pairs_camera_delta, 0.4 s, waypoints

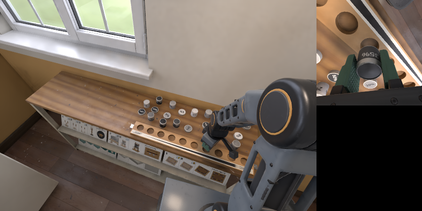R 232 174 692, 0 64 77, -77 49 -41, 35. Base. Camera 718, 0 -64 -77

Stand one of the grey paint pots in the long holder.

position x=+0 y=+17 z=+20 rotation rx=+0.1 ry=+0.0 rz=+0.0 grip=-11 | base forward=+0 left=+0 turn_left=+0.0
